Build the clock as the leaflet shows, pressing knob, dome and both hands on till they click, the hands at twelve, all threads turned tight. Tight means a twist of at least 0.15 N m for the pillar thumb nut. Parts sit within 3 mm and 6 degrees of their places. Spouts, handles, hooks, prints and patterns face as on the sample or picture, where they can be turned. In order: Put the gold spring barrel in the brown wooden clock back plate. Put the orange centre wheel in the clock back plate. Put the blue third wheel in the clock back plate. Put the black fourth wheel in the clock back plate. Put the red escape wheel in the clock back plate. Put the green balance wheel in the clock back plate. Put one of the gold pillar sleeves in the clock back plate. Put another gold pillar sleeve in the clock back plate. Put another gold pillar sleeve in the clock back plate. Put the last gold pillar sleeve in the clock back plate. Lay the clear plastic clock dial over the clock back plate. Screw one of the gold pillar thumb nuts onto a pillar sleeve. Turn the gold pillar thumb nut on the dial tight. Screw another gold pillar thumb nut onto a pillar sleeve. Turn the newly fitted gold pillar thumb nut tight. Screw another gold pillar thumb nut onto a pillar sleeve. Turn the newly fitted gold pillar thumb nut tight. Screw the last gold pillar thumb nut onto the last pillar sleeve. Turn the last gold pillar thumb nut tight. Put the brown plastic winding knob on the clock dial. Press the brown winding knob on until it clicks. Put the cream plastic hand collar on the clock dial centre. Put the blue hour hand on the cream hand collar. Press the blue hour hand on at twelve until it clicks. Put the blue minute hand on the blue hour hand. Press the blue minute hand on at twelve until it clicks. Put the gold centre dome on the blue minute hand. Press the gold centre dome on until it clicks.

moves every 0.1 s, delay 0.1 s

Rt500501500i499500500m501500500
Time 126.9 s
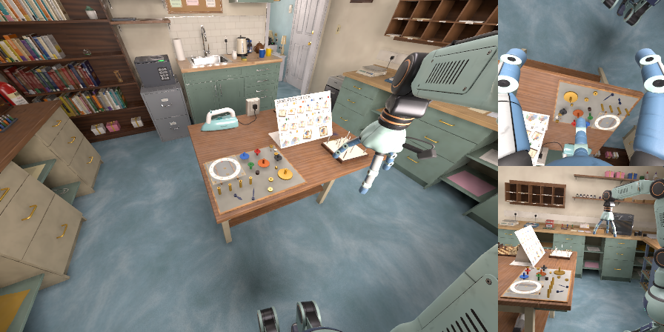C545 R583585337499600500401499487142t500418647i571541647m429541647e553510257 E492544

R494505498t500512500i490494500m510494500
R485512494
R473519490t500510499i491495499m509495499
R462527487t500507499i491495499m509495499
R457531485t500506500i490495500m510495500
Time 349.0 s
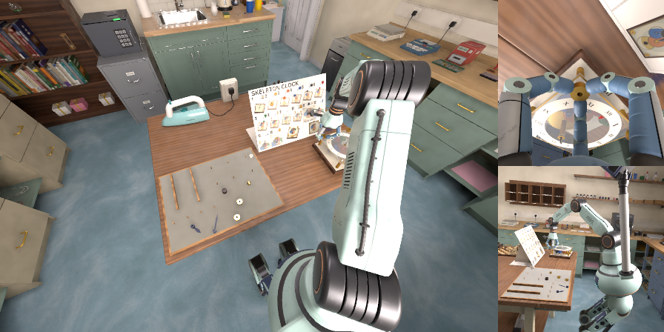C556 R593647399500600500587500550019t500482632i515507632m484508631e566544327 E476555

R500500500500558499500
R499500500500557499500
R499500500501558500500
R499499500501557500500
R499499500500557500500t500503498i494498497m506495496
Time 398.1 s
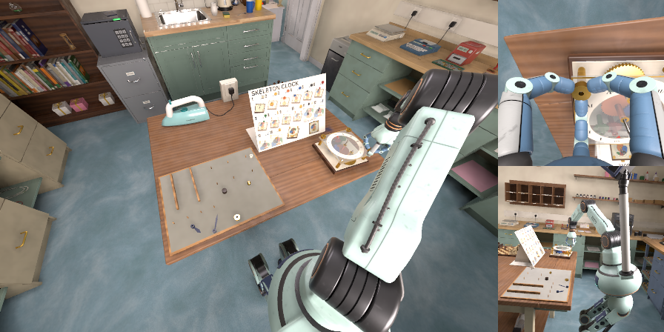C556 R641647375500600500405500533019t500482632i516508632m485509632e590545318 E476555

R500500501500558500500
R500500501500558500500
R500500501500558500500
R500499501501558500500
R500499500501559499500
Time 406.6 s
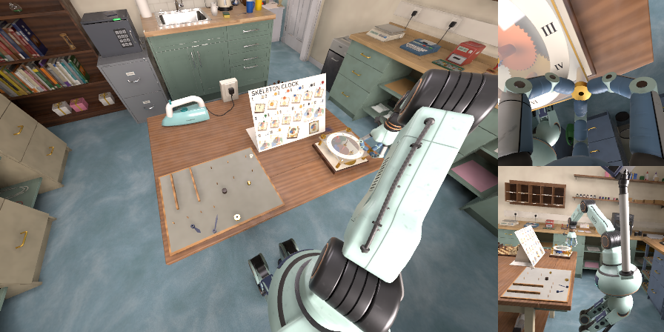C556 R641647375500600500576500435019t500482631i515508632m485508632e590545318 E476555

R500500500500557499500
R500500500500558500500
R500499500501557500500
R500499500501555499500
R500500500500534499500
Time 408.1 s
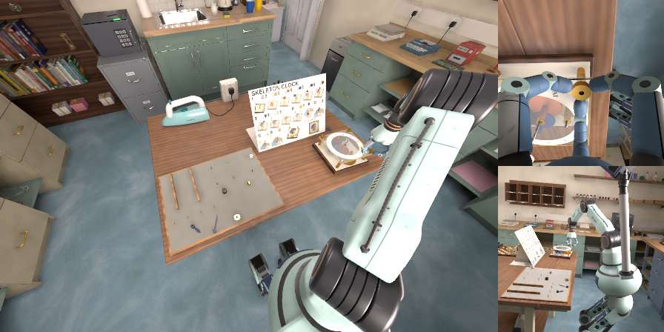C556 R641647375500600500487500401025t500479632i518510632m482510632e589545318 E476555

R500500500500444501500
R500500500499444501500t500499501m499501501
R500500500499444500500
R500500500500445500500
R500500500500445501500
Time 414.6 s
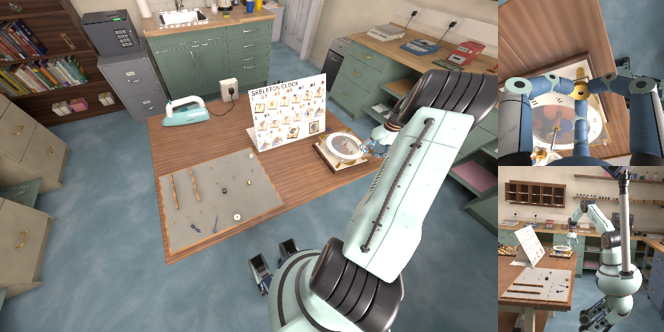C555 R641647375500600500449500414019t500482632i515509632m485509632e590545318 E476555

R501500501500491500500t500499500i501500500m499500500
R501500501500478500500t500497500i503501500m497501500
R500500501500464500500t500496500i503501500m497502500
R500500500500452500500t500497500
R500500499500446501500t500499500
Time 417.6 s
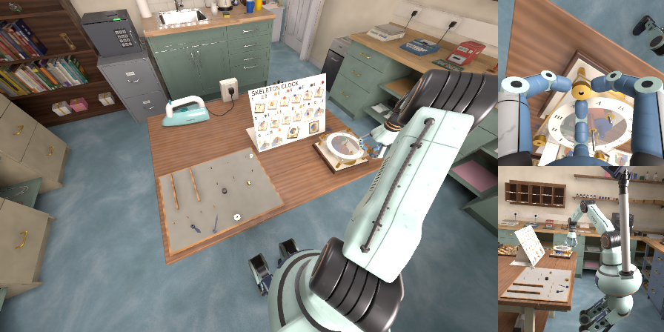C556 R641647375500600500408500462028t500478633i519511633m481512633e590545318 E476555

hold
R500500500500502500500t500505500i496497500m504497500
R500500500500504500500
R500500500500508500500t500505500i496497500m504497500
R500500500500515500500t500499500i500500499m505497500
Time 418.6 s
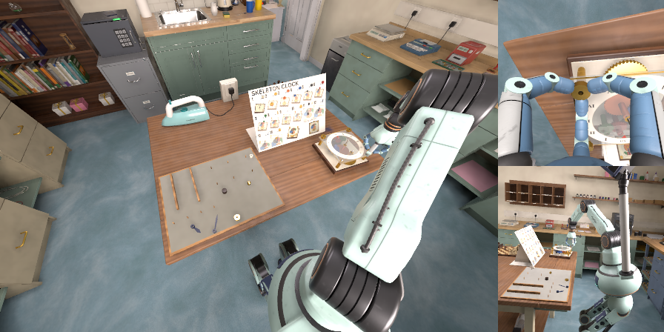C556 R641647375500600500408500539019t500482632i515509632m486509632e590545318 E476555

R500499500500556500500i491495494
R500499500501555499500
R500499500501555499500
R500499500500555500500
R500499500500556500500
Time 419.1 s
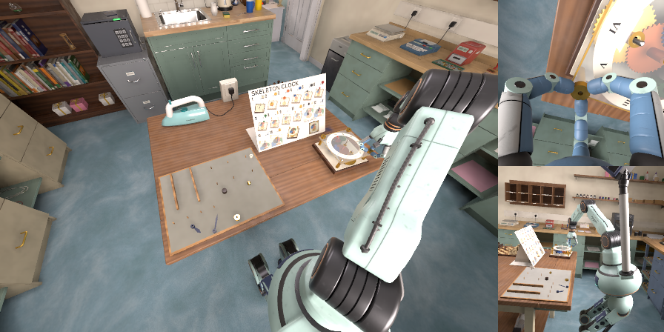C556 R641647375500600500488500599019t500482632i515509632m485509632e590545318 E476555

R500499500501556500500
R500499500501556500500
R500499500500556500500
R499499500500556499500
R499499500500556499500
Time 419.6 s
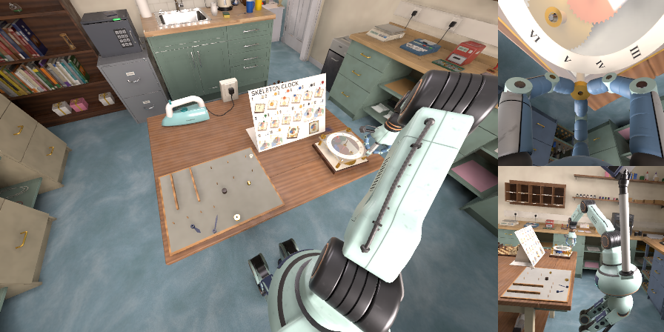C556 R641648375499600500580501559019t500482632i515509632m485509632e590545318 E476555

R499499500501552500500i493495495m508493494
R500499500501533500500i491494495m509492493
R500499501500512500500
Rm508492493
Ri490496494
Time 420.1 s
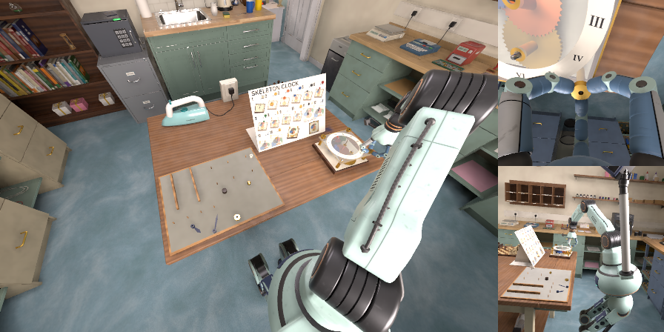C555 R641647375499600500600501503019t500482632i516507632m486509632e590545318 E476555

R499499501500503499500t500509495i488495493m510491492
R499499501500515499500t500511492i486493490m512489489
R499499501500527500500i485493490
R500499501500533500500
R500499501500535499500t500511493
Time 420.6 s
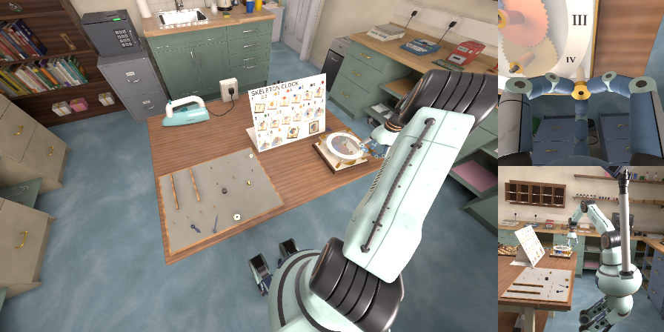C555 R641648375499600500597501475018t500482632i516507632m486509632e590545318 E476555

R500499502500532499500
R500499502500527500500
R500499501500516500500
hold
Ri483496489m511487489
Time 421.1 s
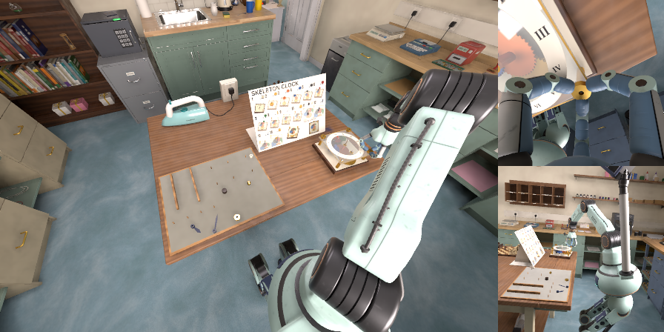C556 R641647375500600500576500435019t500482632i517506632m487510632e590545318 E476555

hold
R500500501500503500500
R500499501500515500500
R500499501500528500500i483497489m510486489
R500500500500535500500
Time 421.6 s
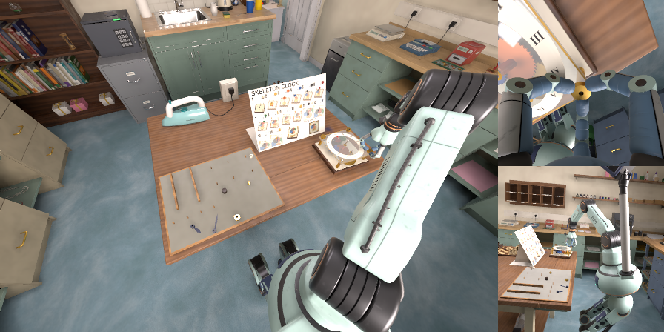C556 R641647375500600500566500425018t500483632i517505632m487511632e590545318 E476555

R500500500500536500500i482500489m510484489
R500499500500533500500
R500499500500527499500i480502489m509481488
R500500500501516499500
Ri480504489m508480488
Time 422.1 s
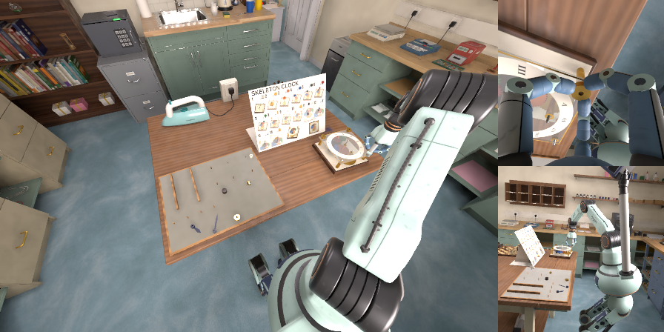C556 R641647375500600500516500401019t500483632i518502632m487513632e590545318 E476555

R500500500500502500500
Ri479505489m508479488
hold
Rt500508495i484503492m509485491
R499499500500500500500t500503499i495501498m503495498
R500498500500499500500t500499500i501501500m499500500
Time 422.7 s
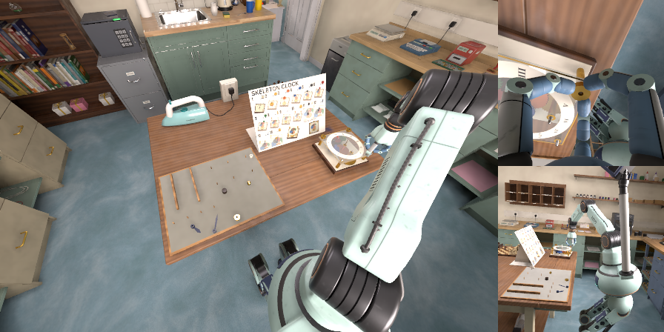C556 R641647375500600500514500401019t500483632i517502632m487512632e590545318 E476555

R500498500500499500500t500497500i503502500m497502500
R500499500t500495500i504503500m495502500
hold
Ri502503500m497500500
R499498500t500496500i502506500m495500500
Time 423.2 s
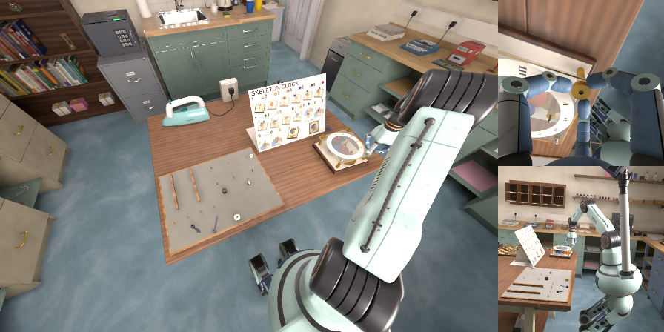C556 R641647375500600500516500401027t500478632i521505632m483514632e590545318 E476555

R497489499500499500500i502506500m496499500
R491480496500497500500i501505500m496499500
R473482487500492500500i500503500
R455490478500486500500
R446496474500481500500
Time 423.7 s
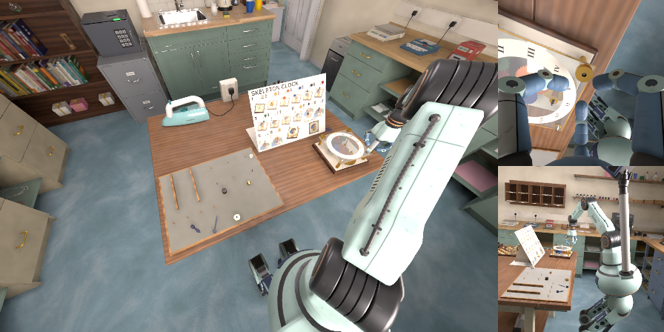C556 R635641372500600500522500402035t500475632i523512632m478513632e584538314 E476555

R444499474500477501500
R444501473499474501500
R444502473499472501500
R443503474499471501500
R443503474499469501500
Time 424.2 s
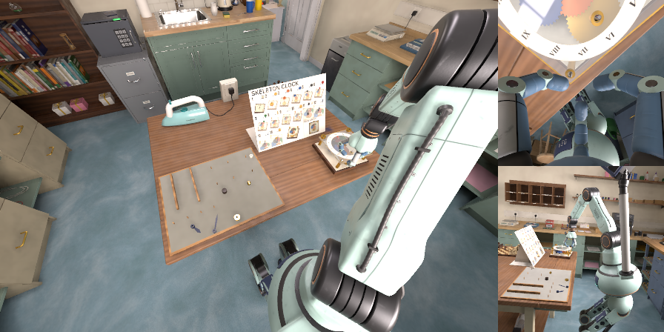C556 R605641358501600501562500421035t500474632i522512632m478513632e566522304 E476555

R443504473499467501500
R443504473500466501500
R444505474500466501500
R443505474499465501500
R444506474499465501500
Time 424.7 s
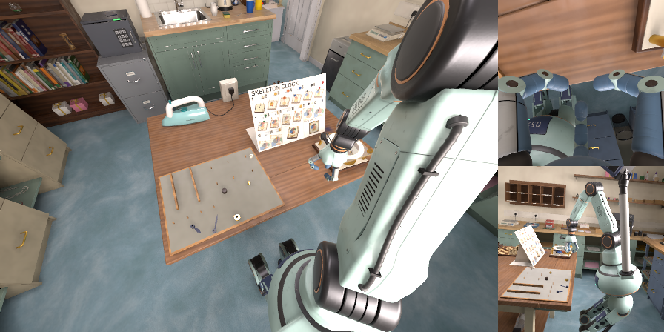C556 R574643344500600501596500472035t500474632i522512632m478513632e551513293 E476555

R444506474500465501500
R444506474500465501500
R443507474499465501500
R444507475499467501500
R442508474499468501500
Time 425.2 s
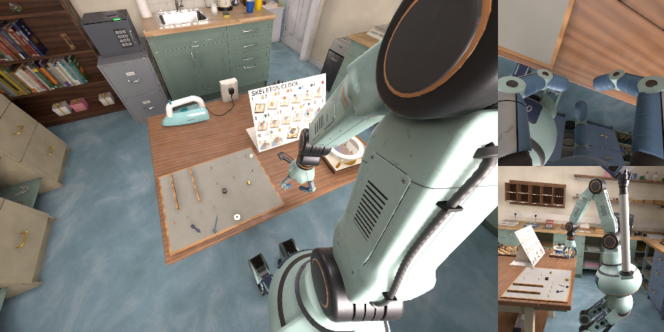C555 R543646330501600500593499536035t500474632i522512632m478513632e541509284 E476555

R442508474500470501500
R443508475500472501500
R443509475499473501500
R444511475499476502500
R445513475499480502500
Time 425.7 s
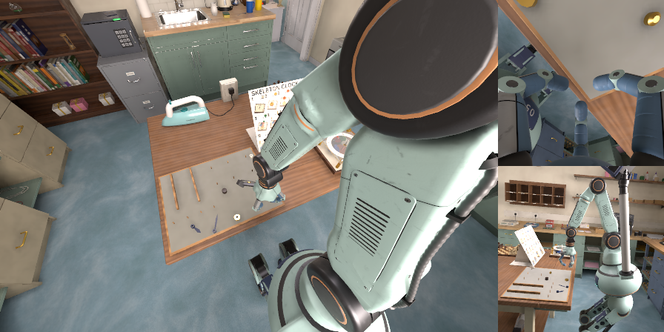C556 R512651315501600501559499581035t500474632i522512632m478513632e532510283 E476555

R449514477499483501500
R460514483499489501500
R474512489500495501500
R487507495500498501500
R496503499
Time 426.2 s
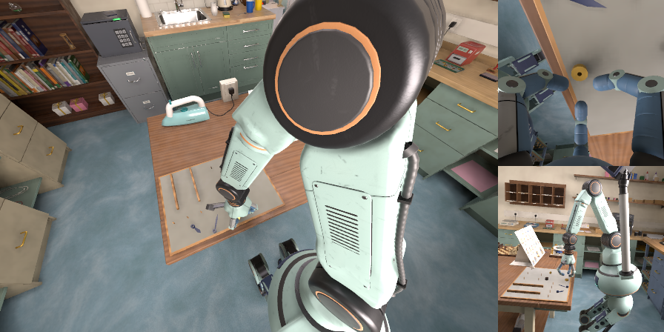C556 R490658305501600500535499594035t500474632i522512632m478513632e519515286 E476555

hold
hold
R498506500t500505500i496498500m504498500
R497512499
R498514499t500505500i496498500m504498500
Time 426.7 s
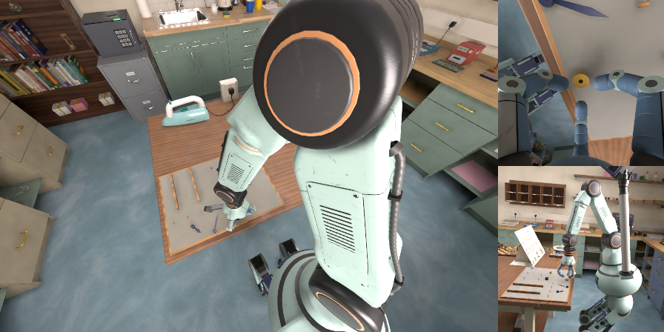C555 R488659304500600500535500594034t500475632i522512632m478513632e516517287 E476555

R499513500t500503500i496498500m504497500
R500508500t500503500i496498500m504497500
R500504500i496498500m504497500
Rt500503500i496498500m499501500
Rt500500499i498499499m502499499
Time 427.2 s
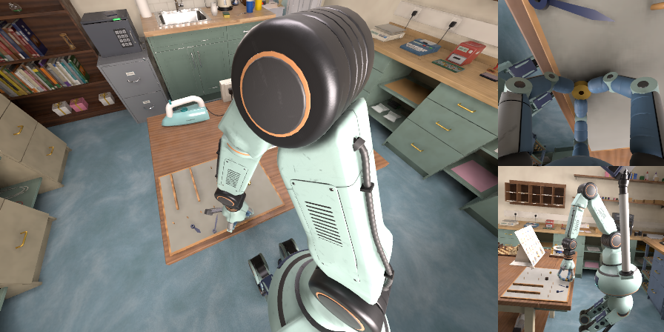C556 R488665304500600500535500594021t500481632i516509633m484509633e512520291 E476555

Rt500502498i496498497m505498497
Rt500503497i494496495m508495495
R500499500t500502498i496498497m505497497
R500495500t500502499m504498498
R502489501500499500500
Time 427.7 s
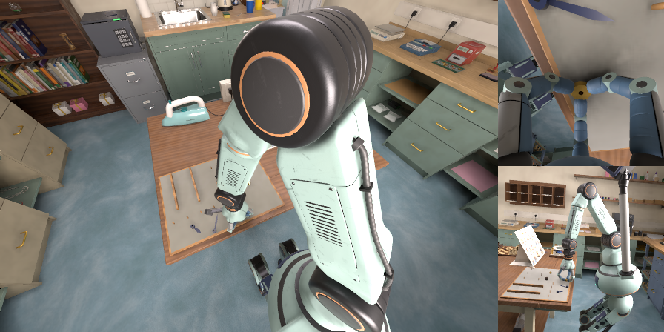C556 R488665304500600500535500594019t500482631i515508632m484508632e512520290 E476555

R513484507500494500500
R526481514500489500500
R539481520500481500500
R549483525500474499500
R554484527500468499500i495498497m505498497
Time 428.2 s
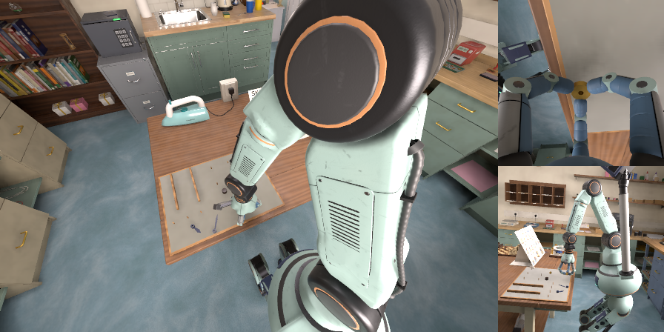C556 R498656309499600500518500598020t500481632i515508632m484508632e524514287 E476555

R554486528500465499500t500504498i494497497m506497497
R556487529500462499500
R555488528500460499500
R556489528501458498500
R557490528501456498500
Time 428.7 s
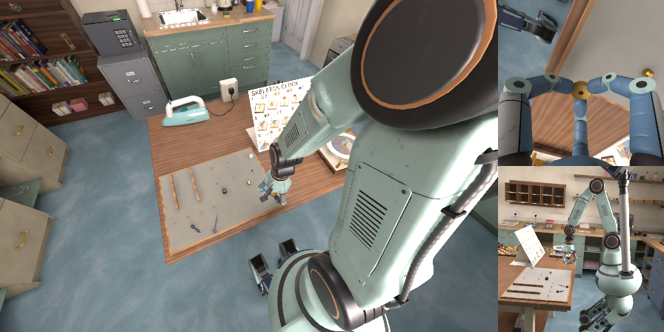C556 R527649324499600499454500589019t500482631i515508632m484508632e537510284 E476555

R556491528500455499500m506497496
R555491528500456499500
R556492529500456498500
R555493528500458498500
R556493529500459499500
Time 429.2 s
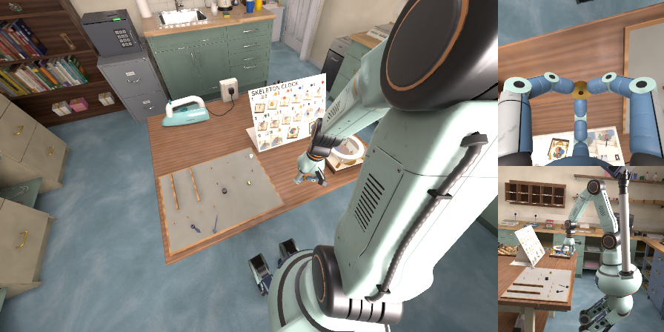C556 R558643339499600500403499526019t500482631i515508632m484508632e546511289 E476555

R557494529500460499500
R557495529500463499500
R556496529500467499500
R554499528500473499500
R550502525500478499500
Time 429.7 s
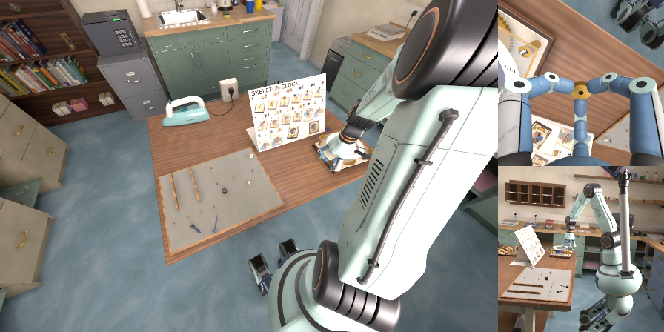C556 R588640354498600500410499457019t500482632i515508632m484508632e558517300 E476555

R537508518500486499500
R522512511501494499500
R509508505501498499500
R502503502
hold
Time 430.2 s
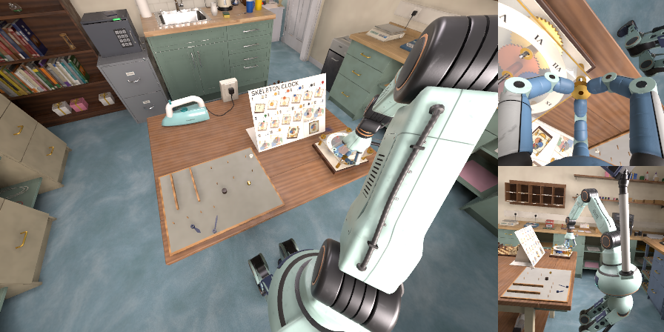C556 R605643363499600500422499438019t500482632i515508632m484508632e568525308 E476555

R500500500500500499500
hold
hold
R500501499
hold
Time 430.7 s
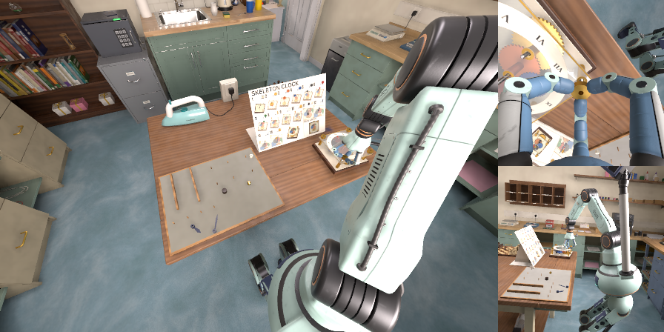C556 R606643363500600500422500437019t500482632i515508632m484508632e568525308 E476555

R499503500
R497505500
R498505500
R500504500
hold
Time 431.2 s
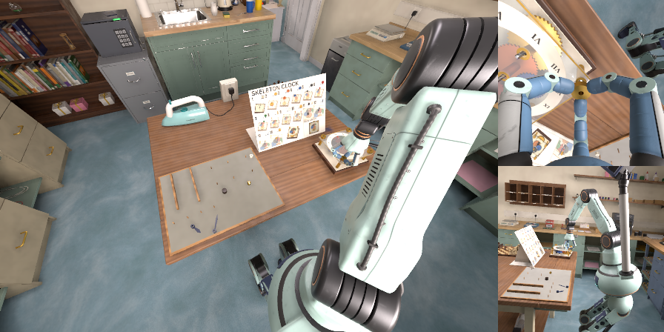C556 R605645363500600500422500438019t500482631i515508632m485508631e568525309 E476555

hold
R501500500t500503499i494496496
R500497500
R500495500
R500495500
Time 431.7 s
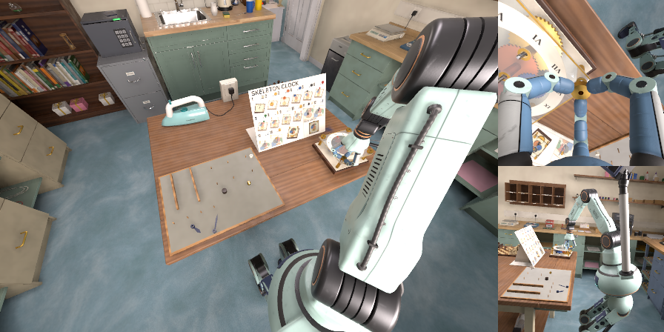C556 R605644363500600500422500438019t500482632i515508632m485508631e568525309 E476555

hold
R500498500
hold
hold
R501501499
R502502499
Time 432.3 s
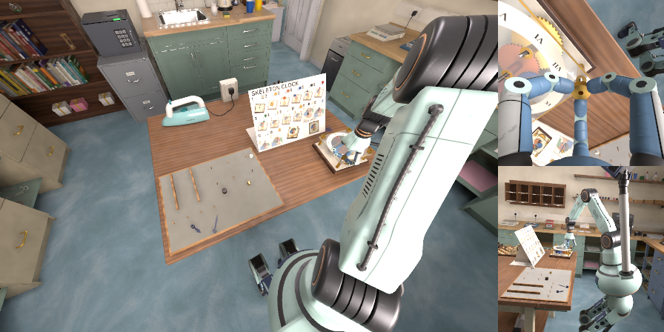C556 R605643363500600500422500438019t500482632i515508632m485508631e567525308 E476555

R500503500
R497504501
R498505501
R500504500
hold
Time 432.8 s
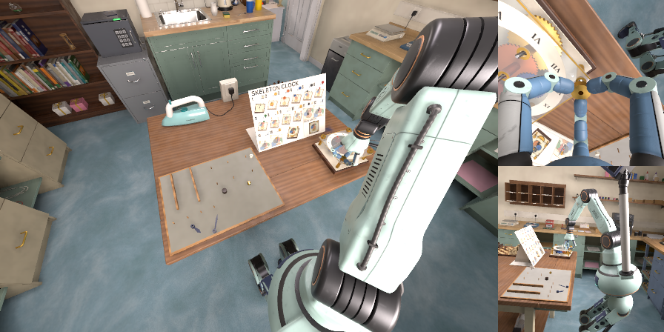C556 R605645363500600500422500438019t500482631i515508631m484508631e568525309 E476555

hold
R501500500
R501498500
R500496500
R500495500
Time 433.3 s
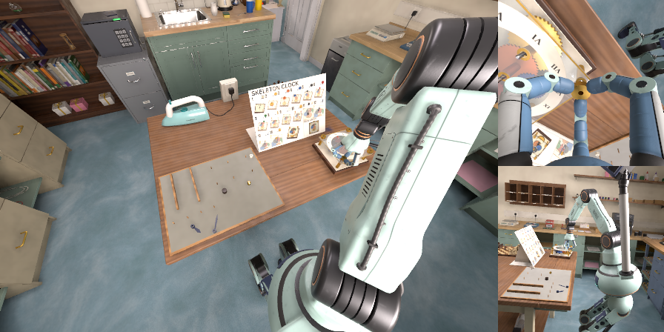C556 R605645363500600500422500438019t500482632i515508632m484508631e568525309 E476555

hold
R500499500
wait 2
R501500499
hold
R499502500
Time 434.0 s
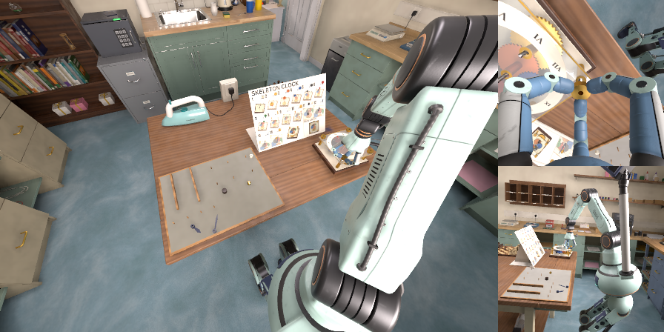C556 R605643362500600500422500438019t500482632i515508632m484508631e568525308 E476555

R497505501t500503498i495498497m504498498
R498505501
R500504500t500502499i496498498m503499499
R501503500
Rm504498498
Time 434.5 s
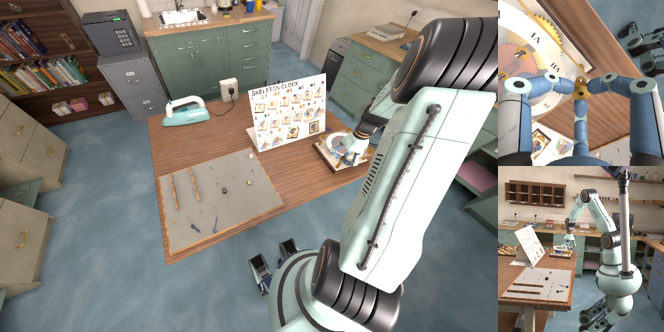C556 R605645363500600500422500438019t500482631i515508631m484508632e568525309 E476555

Rt500502499i495497497m505497498
Rt500503499
Ri494497497m506497498
R500500500m506497497
R500498500
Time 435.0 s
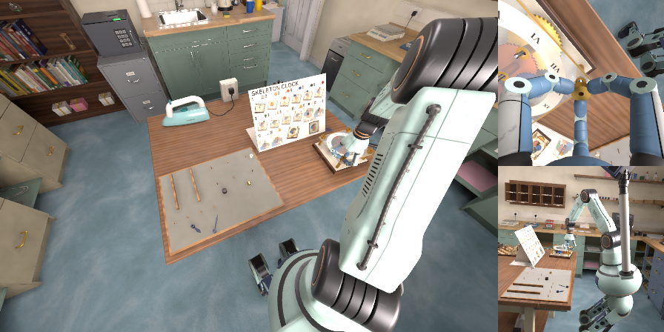C555 R605645363500600500422500438019t500482631i515508631m484508632e568525309 E476555

R501496500
R501495500
hold
hold
hold
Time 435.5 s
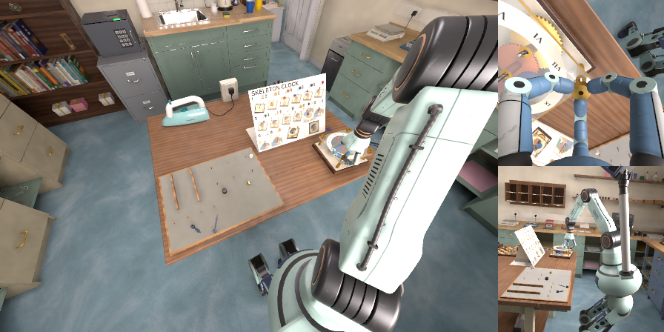C556 R605644363500600500422500438019t500482632i515508632m484508632e567525308 E476555

R501499500
R502500501
R501502501
R498504501
R498505501
R500504500
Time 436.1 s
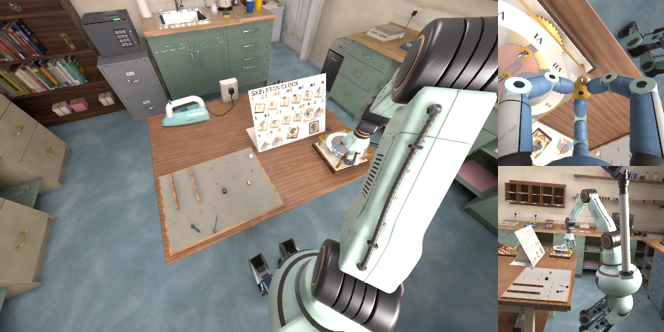C556 R605645363500600500422500438019t500482632i515508632m484508632e568525309 E476555

R501502500
R500502500
hold
hold
R501500500
